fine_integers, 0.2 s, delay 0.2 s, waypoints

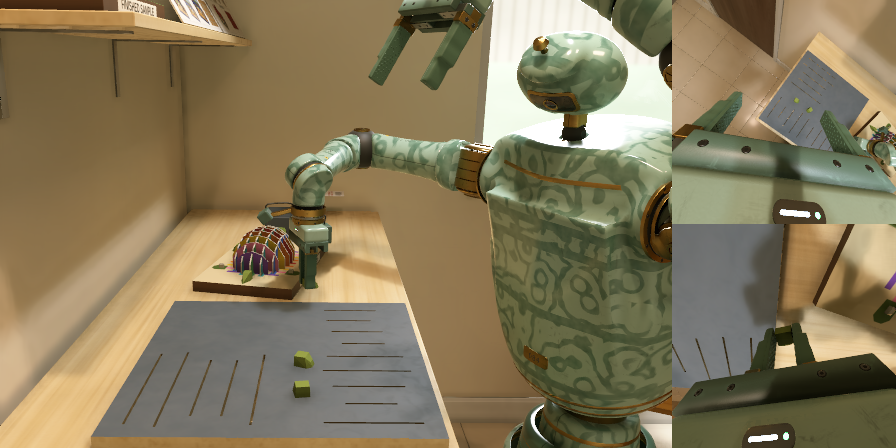R 460 -331 60, 2 1 -100, -8 -100 -1, 23. L 522 107 473, 53 0 -85, 0 -100 0, 110. Base. Camera 916 751 490, -42 -87 -26, -90 43 2
46009,-33149,5982,-31258,1315,-227,2332,52200,10688,47301,-30175,-14,-8636,11000,0,0,0

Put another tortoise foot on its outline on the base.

42188,-42743,6766,-31026,4632,-130,27,52192,10718,47313,-30247,14,-8512,11000,-98,-53,-7
